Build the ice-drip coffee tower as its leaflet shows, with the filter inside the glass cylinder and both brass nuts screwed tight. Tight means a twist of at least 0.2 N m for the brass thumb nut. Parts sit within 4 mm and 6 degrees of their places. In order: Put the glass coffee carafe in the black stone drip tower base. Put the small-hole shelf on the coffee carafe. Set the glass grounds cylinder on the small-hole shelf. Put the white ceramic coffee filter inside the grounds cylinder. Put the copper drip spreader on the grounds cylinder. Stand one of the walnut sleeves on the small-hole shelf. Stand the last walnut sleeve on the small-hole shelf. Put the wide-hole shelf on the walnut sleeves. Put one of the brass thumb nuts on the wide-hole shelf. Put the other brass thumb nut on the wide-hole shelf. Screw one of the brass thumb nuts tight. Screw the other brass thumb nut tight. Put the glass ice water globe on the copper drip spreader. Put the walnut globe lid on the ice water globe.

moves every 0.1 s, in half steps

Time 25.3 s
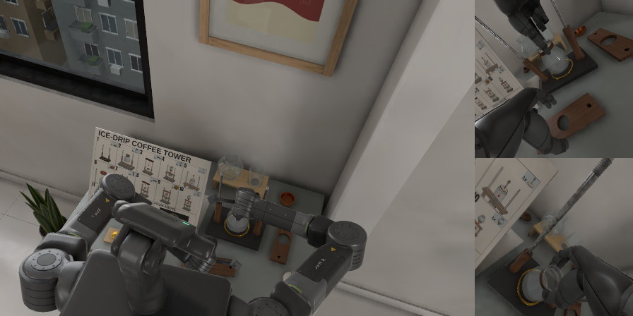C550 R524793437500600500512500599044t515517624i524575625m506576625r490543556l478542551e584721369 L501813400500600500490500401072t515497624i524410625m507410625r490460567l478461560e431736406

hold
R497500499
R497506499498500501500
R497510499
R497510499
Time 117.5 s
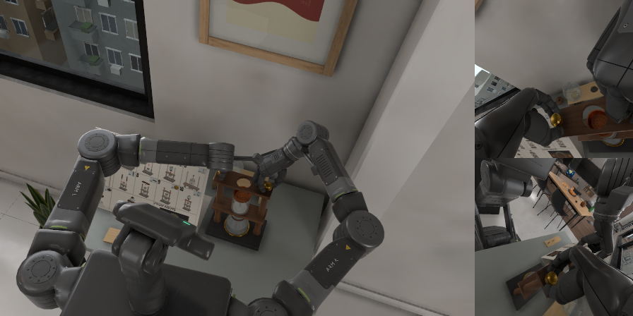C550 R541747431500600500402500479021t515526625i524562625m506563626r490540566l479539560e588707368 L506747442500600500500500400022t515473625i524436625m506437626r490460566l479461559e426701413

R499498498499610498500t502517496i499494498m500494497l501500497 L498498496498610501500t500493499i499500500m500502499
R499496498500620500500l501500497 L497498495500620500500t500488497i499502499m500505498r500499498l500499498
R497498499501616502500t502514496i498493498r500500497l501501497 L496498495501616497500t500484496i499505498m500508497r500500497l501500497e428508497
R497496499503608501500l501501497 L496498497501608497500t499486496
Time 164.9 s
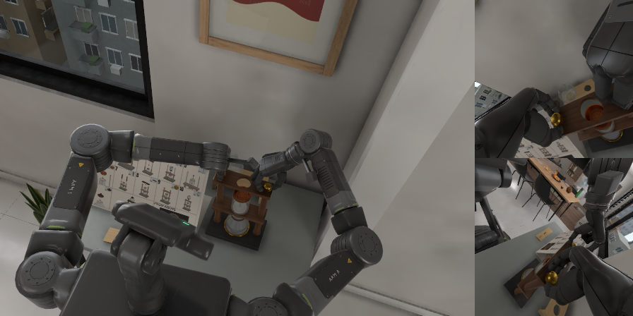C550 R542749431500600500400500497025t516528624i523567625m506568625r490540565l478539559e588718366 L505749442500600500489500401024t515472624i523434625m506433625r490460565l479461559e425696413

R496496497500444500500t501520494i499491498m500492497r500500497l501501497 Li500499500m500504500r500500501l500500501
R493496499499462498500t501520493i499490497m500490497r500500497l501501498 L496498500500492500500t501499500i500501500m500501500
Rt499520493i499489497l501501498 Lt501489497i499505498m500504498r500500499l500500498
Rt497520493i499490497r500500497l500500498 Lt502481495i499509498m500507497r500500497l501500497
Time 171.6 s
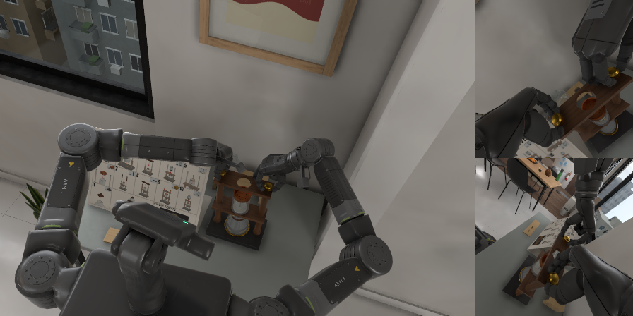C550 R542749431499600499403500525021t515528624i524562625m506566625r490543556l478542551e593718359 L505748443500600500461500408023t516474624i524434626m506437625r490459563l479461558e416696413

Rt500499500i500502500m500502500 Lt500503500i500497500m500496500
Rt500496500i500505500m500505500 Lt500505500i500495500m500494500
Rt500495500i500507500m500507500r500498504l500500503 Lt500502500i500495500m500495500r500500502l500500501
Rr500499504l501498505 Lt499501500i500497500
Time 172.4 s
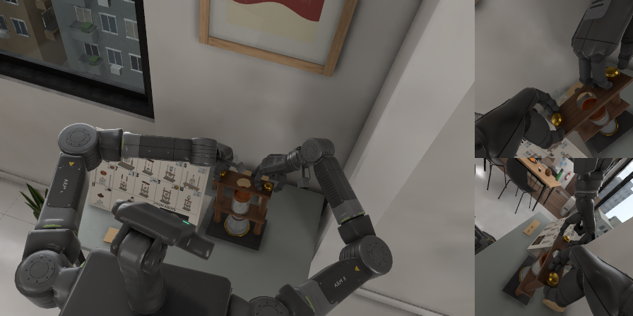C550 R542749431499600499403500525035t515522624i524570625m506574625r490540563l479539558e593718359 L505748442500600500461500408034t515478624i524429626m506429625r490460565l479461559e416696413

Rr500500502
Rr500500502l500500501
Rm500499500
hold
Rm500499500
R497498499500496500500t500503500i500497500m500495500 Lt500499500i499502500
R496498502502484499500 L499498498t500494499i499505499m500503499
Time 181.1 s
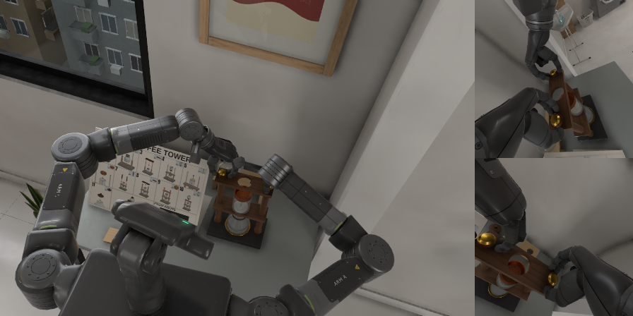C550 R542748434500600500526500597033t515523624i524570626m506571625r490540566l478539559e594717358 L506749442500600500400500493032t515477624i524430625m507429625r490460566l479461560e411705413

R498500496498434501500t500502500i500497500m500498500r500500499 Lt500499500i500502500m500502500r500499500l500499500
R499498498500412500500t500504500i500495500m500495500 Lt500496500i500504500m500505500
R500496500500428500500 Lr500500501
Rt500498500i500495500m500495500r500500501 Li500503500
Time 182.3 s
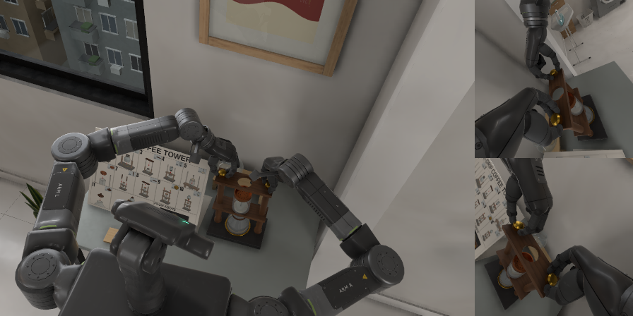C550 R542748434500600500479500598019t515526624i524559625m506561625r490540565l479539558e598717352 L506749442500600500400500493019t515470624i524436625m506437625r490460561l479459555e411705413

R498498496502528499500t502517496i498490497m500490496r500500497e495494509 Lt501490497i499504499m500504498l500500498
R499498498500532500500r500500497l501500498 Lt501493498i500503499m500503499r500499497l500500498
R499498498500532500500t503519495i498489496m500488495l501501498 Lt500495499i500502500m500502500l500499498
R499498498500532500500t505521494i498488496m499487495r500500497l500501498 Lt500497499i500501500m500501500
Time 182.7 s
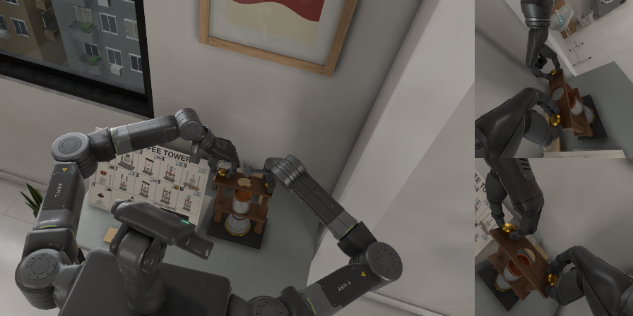C550 R542748434500600500498500600018t512526624i524558625m507561626r490540561l479539555e597716354 L506749442500600500400500493020t515471624i524436625m506436625r490459558l479459553e411705413

R498498496500532500500t507524492i498488495m499485493r500500497l500500498 Lr499499500
R501498497499532498500l500500498 Lt500497500r500499502l500501501
R501498497499532498500t509524493r500501497l500501498 Lr500500502l500501502
R500498496499530498500i497490496 Lt500494499i499502499m500502499
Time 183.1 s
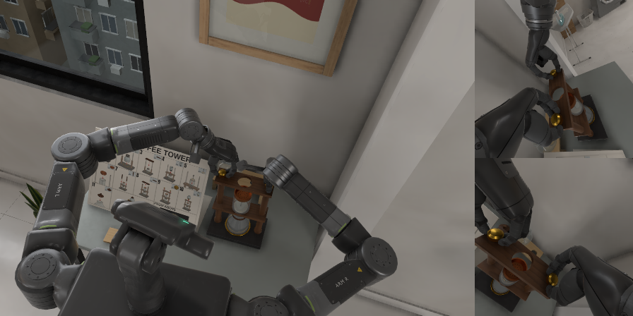C550 R542748434500600500518500598017t513527624i524556625m507562626r491540558l479540553e595717357 L506749442500600500400500493021t515472624i524435625m506436625r490458559l478459553e411705413

R500498496500522500500 Lt500496499
Rm498483492r499501499l500501499 Lt500497499m500501499
R503498496 Lt500499500i500501500m500501500r500500501l501500501
Lt500496499i500503500m500502500
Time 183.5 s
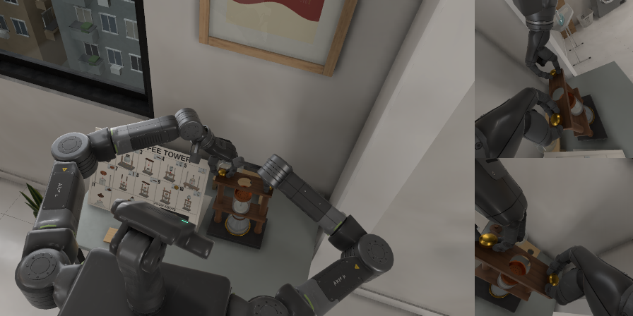C550 R542748434500600500527500596017t514528624i524556625m507563626r490541557l478542551e594717359 L506749442500600500400500493021t515471624i524435625m506435625r490459560l479460554e411705413

Rr500502499 Lt500492498i500504499m500504499r500499500l501500500
Lt500493498r500499498l500499498
Lt500494499i499504499
Lt500496499i499503499m500503499
L501498497
Lt500497500i500502500r500501501l500501501
Rt507523492i498492497m498482491 Lm500502500l500501502
Lt500496499r500501502
hold
R503498496500506500500 Lt500498499m500501499r500500502l501500501
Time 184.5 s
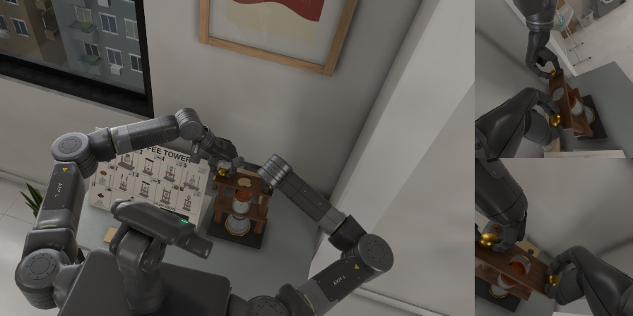C550 R542748434500600500527500596017t515528624i524556625m506562626r490543556l478542551e594717359 L506748442500600500400500493021t515472624i524436625m506436625r490459560l478460554e411705413

R503498496500516500500 Li499501500l501501502
R503498496499518498500 Lr500500502
R503498496499512498500 Lt500499500m500501500r500500502
Rt498519494i499494498m499482492 Lt501498500i500502499l500500501
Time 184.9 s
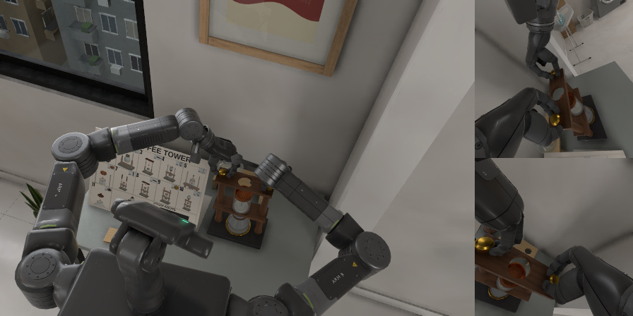C550 R541749434500600500535500594012t521531623i523554624m506562625r490543556l478542551e593717360 L507749442500600500400500493021t515472624i523435626m506435625r491459562l479461556e411705413

Lt501497500i500503499m500503500
Rt497518494i499495498 Li500502499
R504498494 Lt501498500
R499498498500500500500t496519493i499496498m500482491 Lt501499500m500502499
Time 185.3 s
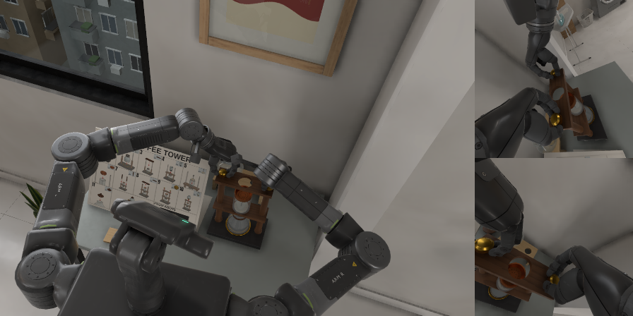C550 R541748434500600500535500594012t520530624i523554624m505561626r490543556l478542551e593717360 L506748442500600500400500493021t515472624i524435625m506435626r491459563l479460557e411705413

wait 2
Rt496519493i499498499
R498498496
hold
Rt495519494
hold
Rt495518494i500498500
Rt497509498i500499500m500491497 Lt500499500i500501500m500501500
Rt501500500i500500499m500500501 Lt500501500i500499500m500499500
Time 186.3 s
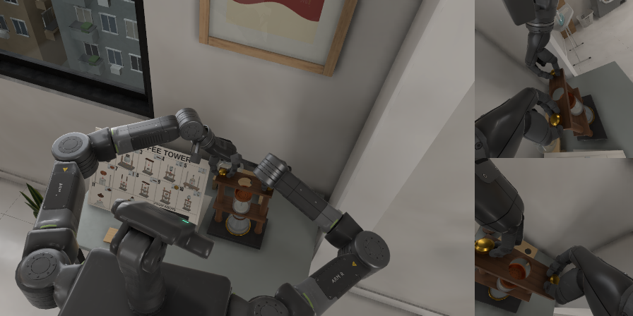C550 R541748434500600501535500594013t518530624i523554624m506562626r490543556l478542551e592717361 L507749442500600500400500493021t515472625i524435625m506435625r491459563l479460557e411705413

Rt500499500i500501500m500501500
Rt500499500i500502500m500501500 Lt500502500i500498500m500498500
Rt499498499i500502500m500502499 Lt500503500i500497500m500498500
Rt499497500i500503500m500503500 Lt500504500i500496500m500497500
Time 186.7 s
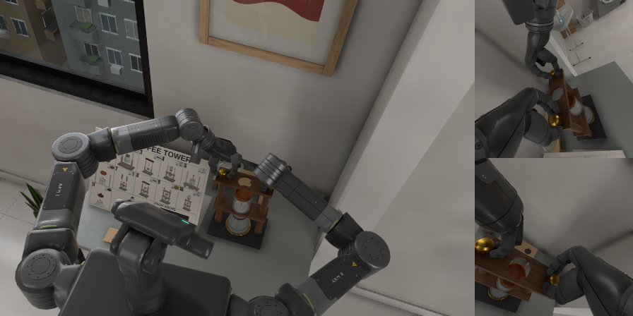C550 R541748434500600500535500594017t519528624i523556624m506564626r490543556l478542551e592717361 L507749442500600500400500493026t515474625i524433625m506433626r491459563l479460557e411705413

Rt498493500i501514501m500508499r500499502l500500502 Lt500504500m500496500
Rt498495501i501517501m500508499r500498506l500499503 Lr500500501l500500501
Rt498497501i500512501m500508499r500499504l501497504 Li500499500r500500502l500500502
Rt498500500i500504500m500502500r500499503l501498505
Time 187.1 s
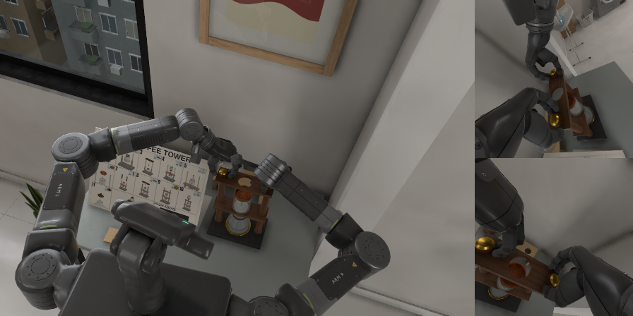C550 R541749434500600500535500594033t517522624i524570625m506572625r490541560l478541553e592717361 L507749442500600500400500493032t515477625i524430625m506429626r491459563l479461557e411705413

R497496499i500499500m500499500r500498504l500500503 Li500499500
Rt498501500m500497500l500500503 Lr500501501l500500501
Rt499500500m500498500r500499503
Rr500500502
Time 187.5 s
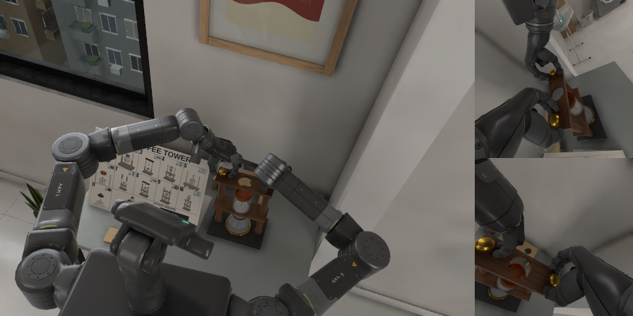C550 R541748434500600500535500594033t515523624i524571625m506571625r490539565l479539558e592717361 L507749442500600500400500493033t515478625i524429625m506429626r491460565l478461559e411705413

Rl500500501
Rr500501501l500500501
Rr500501501
Lt500499500
hold
L496486497
L496468497
R501486497 L481450502502504499500t500503500i500497500m500498500
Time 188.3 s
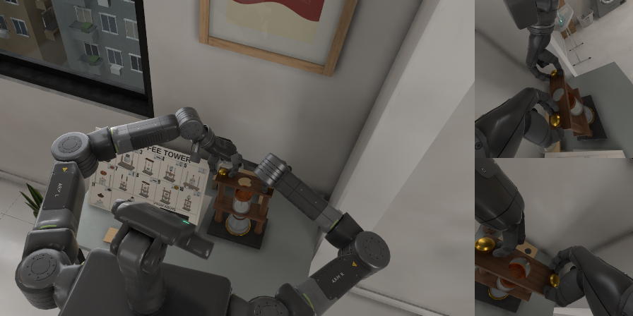C550 R541748434500600500535500594033t515523624i524571625m506571625r490540566l478539559e592717361 L506747442500600500400500493033t515477625i524429625m506429626r491460565l478461559e411704413

R503466496t500499500i500501500m500501500 L454442511502506499500
R494450514500496500500t500493500i500507500m500507500 L426446521500508500500i500498500
R476444543500490500500t500488500i500512500m500512500 L406458526500508500500
R461460575500484500500t500483500i500516500m500516500 L397472530498510501500e439494489
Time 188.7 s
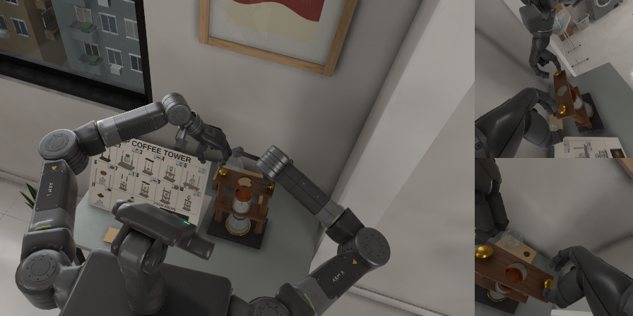C550 R541741437500600500533500595045t515517624i524577625m506577625r490540566l478539559e590714364 L496737445500600501400500497038t514480625i524427625m506427626r491460565l478461559e403702412

R452482594499482498500i500512500m500512500 L393482532500510500500e438494488
R450508602499480498500 L392488535500510500500
R449522600500480500500 L395492531500510500500
R451536597503480501500 L398502527498510501500
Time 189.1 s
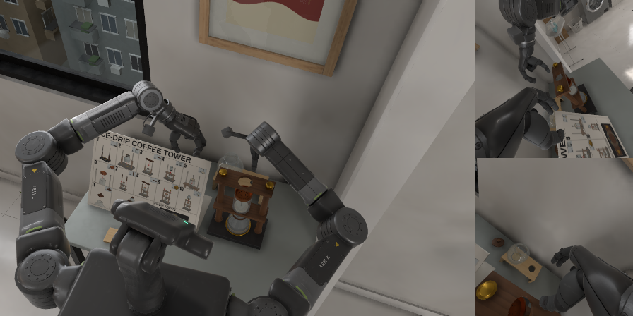C550 R531741455500600499521501598069t515505624i524589625m506589625r490540566l478539559e579713375 L475735451500600501400500504038t514480625i524427625m506427626r491460565l478461559e391702409

R454544593503482501500e431508547 L406508526498508501500
R457554590502482499500 L426516521500506500500
R458562587502482499500 L451520513501506502500
R461574579502480499500 L476518505
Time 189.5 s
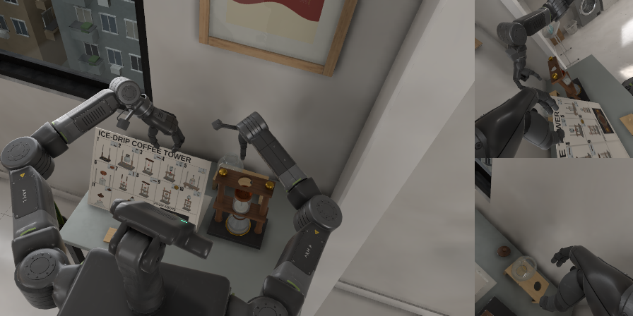C550 R522750472500600498509502600069t515505624i524589625m506589625r490540566l478539559e564715384 L460738455501600500400501508038t514480625i524427625m506427626r491460565l478461559e384704406

R466584572503480501500
R474590557503482501500
R482594540503482501500
R489584523502486499500
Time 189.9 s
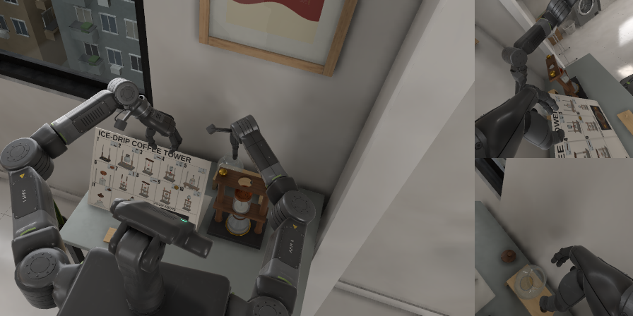C550 R516766484500600498496502600069t515505624i524589625m506589625r490540566l478539559e550720388 L459739455500600500400500509038t514480625i524427625m506427626r491460565l478461559e384705406

R494566512
R499538503503496501500
R501518497
R503504496
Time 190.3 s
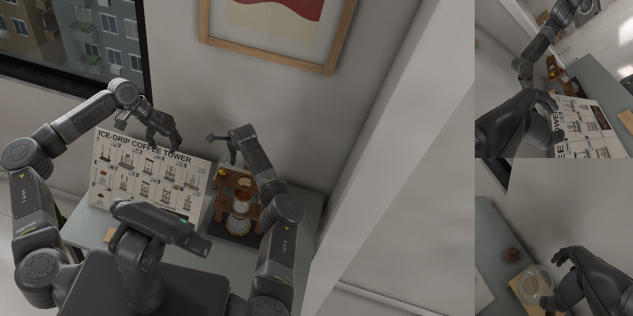C550 R515776486500600499492501600069t515505624i524589625m506589625r490540566l478539559e546724388 L459739455500600500400500509038t514480625i524427625m506427626r491460565l478461559e384705406

hold
hold
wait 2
R505496496
L503498496
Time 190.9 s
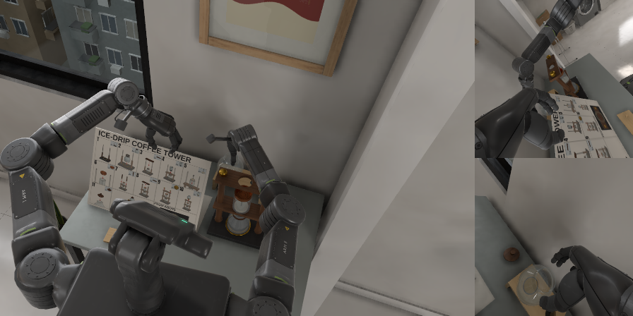C550 R515776486500600499492501600069t515505624i524589625m506589625r490540566l478539559e546724388 L459739455500600500400500509038t514480625i524427625m506427626r491460565l478461559e384705406

R505496496
hold
hold
hold
R501510497
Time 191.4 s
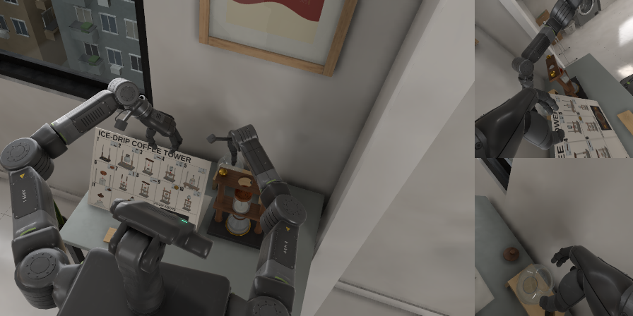C550 R515776486500600499492501600069t515505624i524589625m506589625r490540566l478539559e547724388 L459739455500600500400500509038t514480625i524427625m506427626r491460565l478461559e384705406

R501522497t500503500i500498500m500497500
R501530497t500507500i499497500
R501528497t500502500i500498500m500498500
R501524497
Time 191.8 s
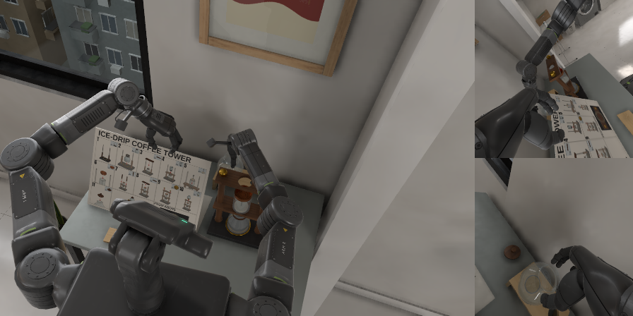C550 R515781486500600499492501600063t515509624i524586625m506586625r490540566l478539559e545726388 L459739455500600500400500509038t514480625i524427625m506427626r491460565l478461559e384705406

R503520496
R503512496t500499500 L503496496
hold
hold
Rt500503500i500497500m500497500
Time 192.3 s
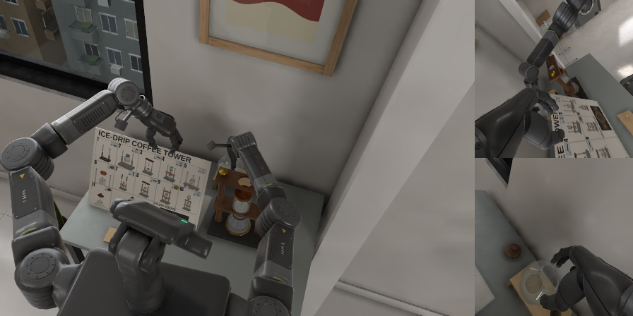C550 R516784486500600499492501600064t515507624i524586625m506586625r490540566l478539559e544727388 L460739455500600500400500509038t514480625i524427625m506427626r491460565l478461559e384705406

Rt500505500i500494500m500495500
Rt500505500m500495500 L501498497
Rt500505500i500495500m500495500
Rt500504500i499500500m500495500
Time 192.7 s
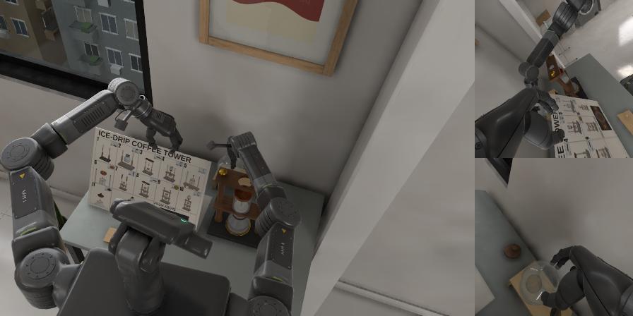C550 R515784486500600499492501600054t515512624i524582625m506581625r490540566l478539559e544727388 L459739455500600500400500509038t514480625i524427625m506427626r491460565l478461559e384705406

Rt500504500i500501500m500495500
Ri500497500m500498500
Rt501512499i500493500m500495499r500500497l501500498
Rt501519497i499489499m500491497
Rt501520497m500490497r500500497l501500497
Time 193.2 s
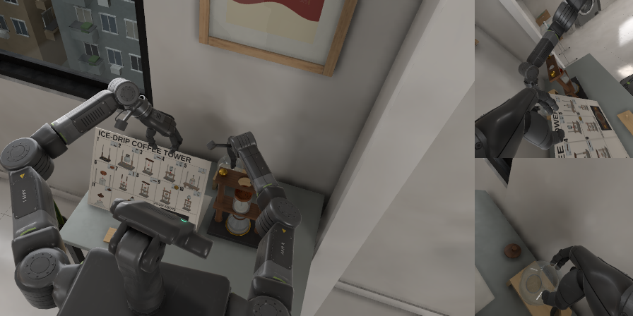C550 R516784486500600499492501600051t515515624i524581625m506580625r490540564l479539558e544727388 L459739455500600500400500509038t514480625i524427625m506427626r491460565l478461559e384705406

R500494496t501521497i499488499m500489498r500500497
R500476496m500489498r500500497l501500498
R501456497r500500497l500500498
R502434499t502521496r500500497l500500498e514466506
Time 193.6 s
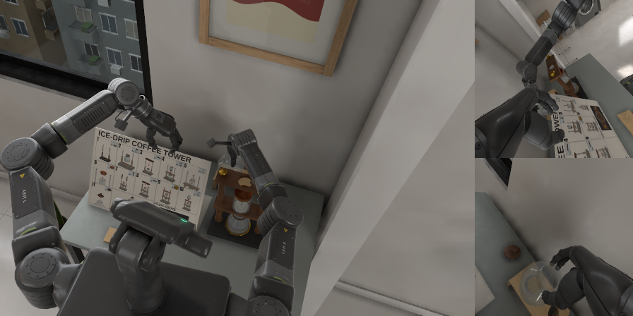C550 R515781486500600499492501600050t515514625i524580626m506579625r490540561l479539555e545726388 L459739455500600500400500509038t514480625i524427625m506427626r491460565l478461559e384705406

R501422497
R502412495500498500500r500501497l500501498
R501404493500494500500
R503392488500490500500
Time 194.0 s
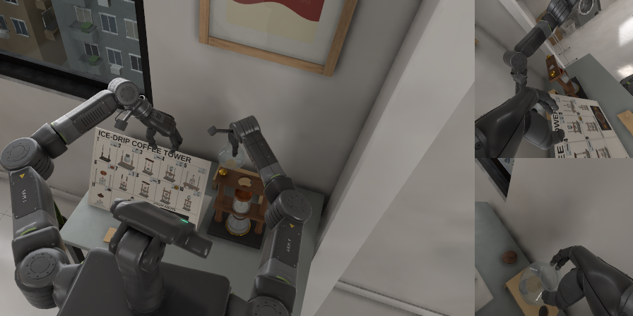C550 R516764486500600499490500599050t515515624i524580626m506579625r491541557l479540553e549719389 L459739455500600500400500509038t514480625i524427625m506427626r491460565l478461559e384705406

R504384480500488500500r499501499l500501498
R507378472500488500500
R508380465500488500500
R508382456500488500500r500501499e538448491
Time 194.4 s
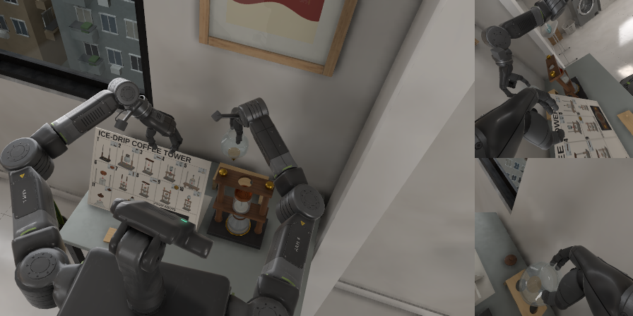C550 R516742481500600500482500598050t515515624i524580626m506579625r490542557l478541551e555711388 L459739455500600500400500509038t514480625i524427625m506427626r491460565l478461559e384705406

R509386449500488500500
R511390441500488500500
R512394434498488501500
R513400427498486501500
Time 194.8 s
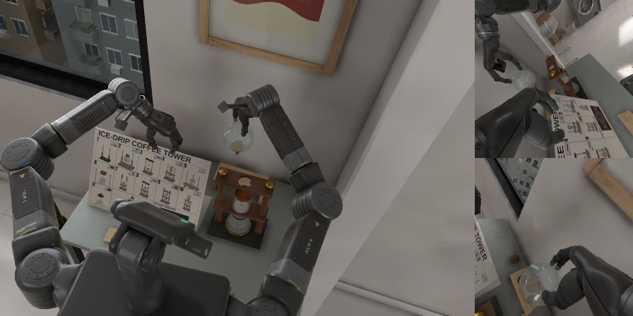C550 R518725472500600500476500597050t515515624i524580626m506579625r490542556l478541551e564703385 L460739455500600500400500509038t514480625i524427625m506427626r491460565l478461559e384705406

R514404420498486501500
R517414412500486500500
R518422405500488500500e553476463
R520444395498488501500e560484455
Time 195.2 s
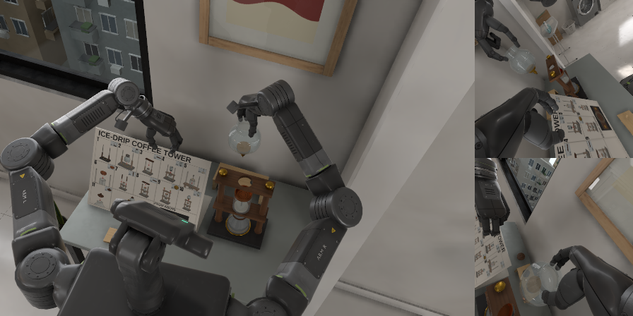C550 R522708454501600501466500594050t515515624i524580626m506579625r490542556l478541551e573698380 L460739455500600500400500509038t514480625i524427625m506427626r491460565l478461559e384705406

R520464390498488501500
R516508405498488501500
R512544429498490501500
R508566461498492501500
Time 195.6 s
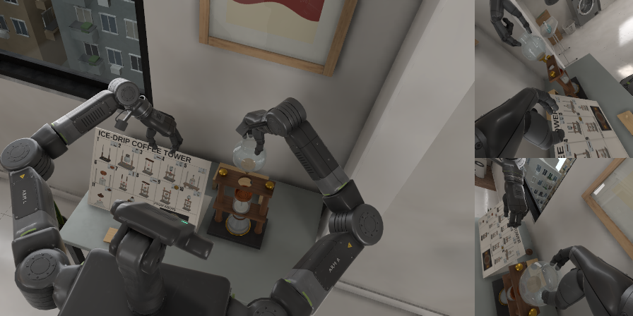C550 R525710438501600500460500592050t515515624i524580626m506579625r490542556l478541551e584700371 L460739455500600500400500509038t514480625i524427625m506427626r491460565l478461559e384705406

R503564483
R500554496
R499544498
R498524496
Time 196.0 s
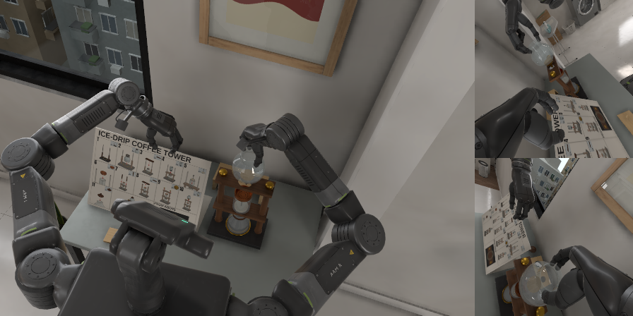C550 R526721437500600500458500591050t515515624i524580626m506579625r490542556l478541551e587707368 L460739455500600500400500509038t514480625i524427625m506427626r491460565l478461559e384705406

R498508496
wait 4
R499496498
hold
hold
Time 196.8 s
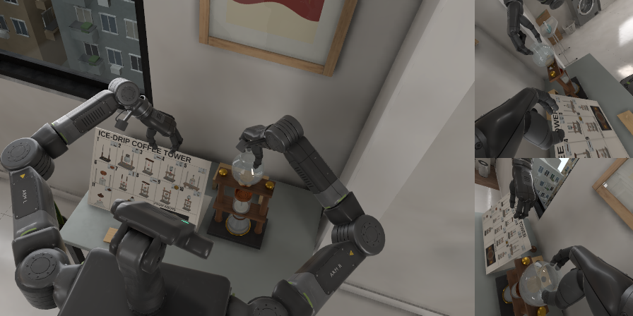C550 R525721437500600500459500591050t515515624i524580626m506579625r490542556l478541551e587708368 L460739455500600500400500509038t514480625i524427625m506427626r491460565l478461559e384705406

R502496499498500501500
R506498499497502504500
R506502499497502504500
R505506497
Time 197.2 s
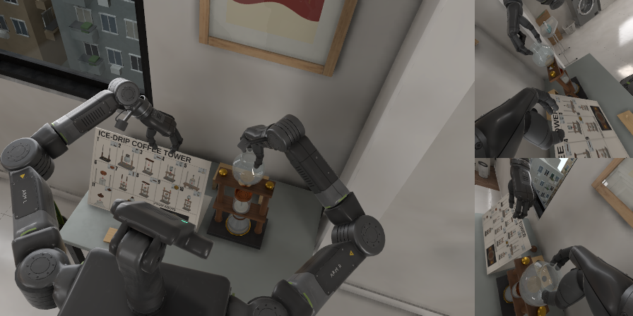C550 R526722438499600498459501591050t515515624i524580626m506579625r490542556l478541551e588708368 L460739455500600500400500509038t514480625i524427625m506427626r491460565l478461559e384705406

R501508497
R501510497
R498510496
R499510498
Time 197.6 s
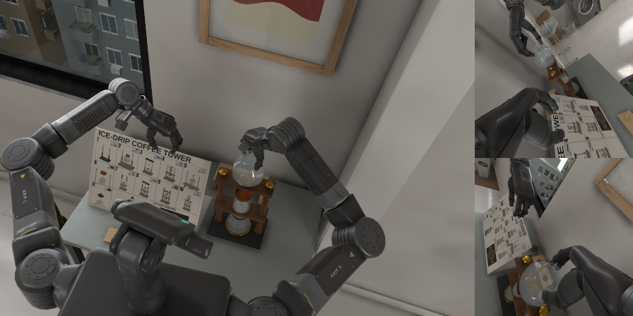C550 R526724437499600498459501591050t515515624i524580626m506579625r490542556l478541551e588710367 L460739455500600500400500509038t514480625i524427625m506427626r491460565l478461559e384705406

R499510498
R501510497
R501496497
hold
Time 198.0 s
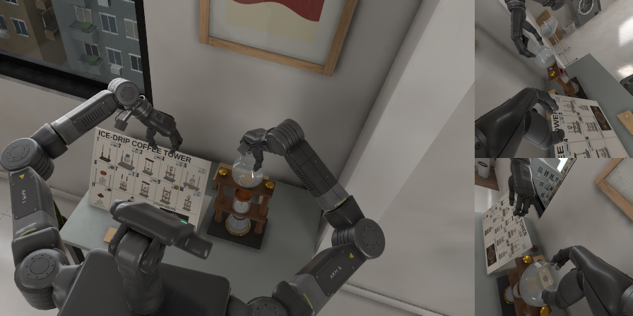C550 R526725437498600499459501591050t515515624i524580626m506579625r490542556l478541551e588710367 L459739455500600500400500509038t514480625i524427625m506427626r491460565l478461559e384705406

hold
hold
hold
hold
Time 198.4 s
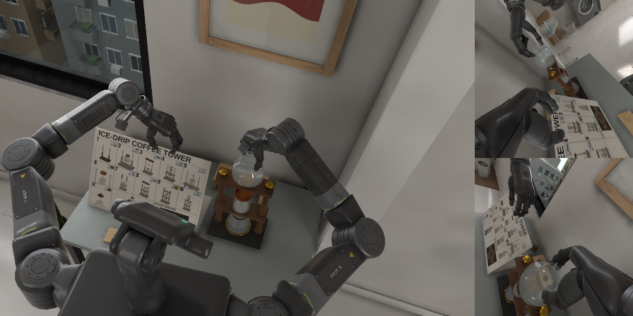C550 R526725438499600498459501591050t515515624i524580626m506579625r490542556l478541551e588710367 L460739455500600500400500509038t514480625i524427625m506427626r491460565l478461559e384705406

R501490497
R501482497
R499476498
R498478496
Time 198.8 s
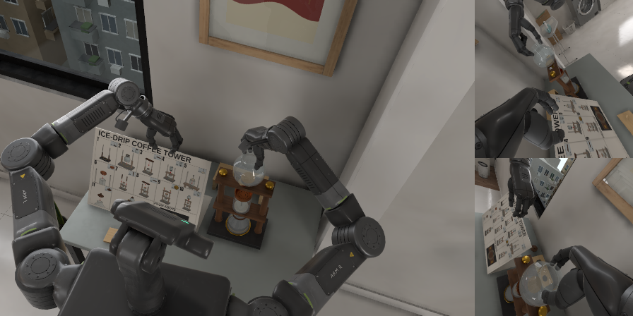C550 R527723438499600498459501591050t515515624i524580626m506579625r490542556l478541551e588709367 L460739455500600500400500509038t514480625i524427625m506427626r491460565l478461559e384705406

hold
hold
R499494498
hold
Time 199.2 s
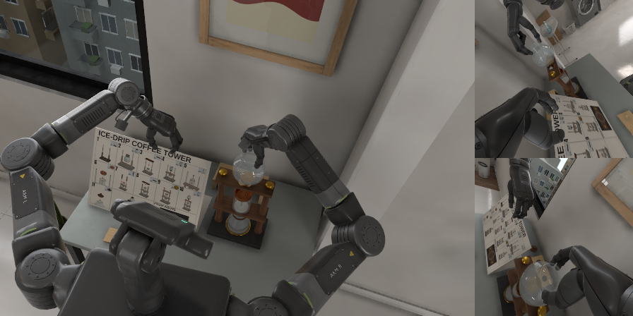C550 R526721438499600498459501591050t515515624i524580626m506579625r490542556l478541551e588708368 L460739455500600500400500509038t514480625i524427625m506427626r491460565l478461559e384705406

hold
R499498498501500502500
R496500500
R496500500501500502500
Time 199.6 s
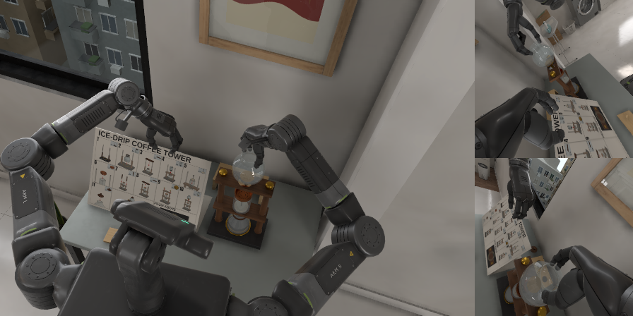C550 R526722438498600498459501591050t515515624i524580626m506579625r490542556l478541551e588709368 L460739455500600500400500509038t514480625i524427625m506427626r491460565l478461559e384705406

hold
R499500498
R499504498
R498508496
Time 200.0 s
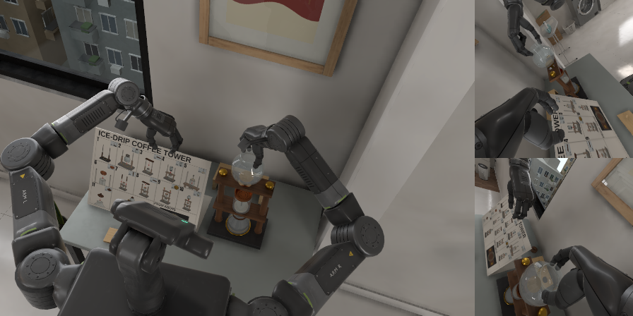C550 R526723438498600499459500591050t515515624i524580626m506579625r490542556l478541551e587709368 L460739455500600500400500509038t514480625i524427625m506427626r491460565l478461559e384705406

R498510496
R501510497
R501510497i498488498m500490498r500501500l500501500
R501508497
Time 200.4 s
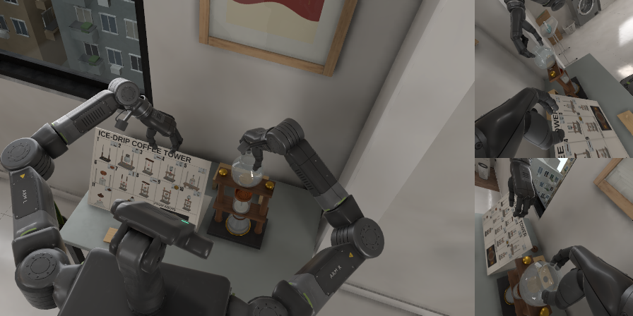C550 R526725438498600499459500591050t515515624i524580626m506579625r490543556l478542551e588711367 L460739455500600500400500509038t514480625i524427625m506427626r491460565l478461559e384705406

R499508498
R499510498
R499510498
R501508497
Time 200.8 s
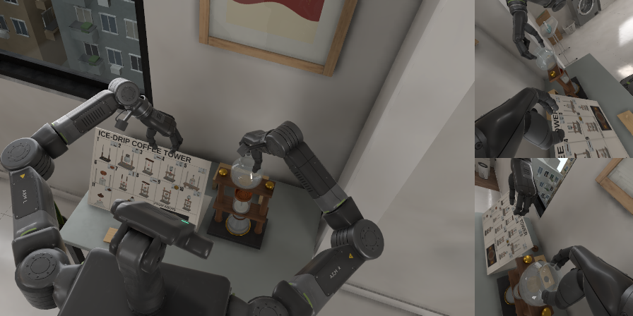C550 R526728438498600498459500591050t515515624i524580625m506579625r490543556l478542551e588712367 L460739455500600500400500509038t514480625i524427625m506427626r491460565l478461559e384705406

hold
hold
R498496496
hold
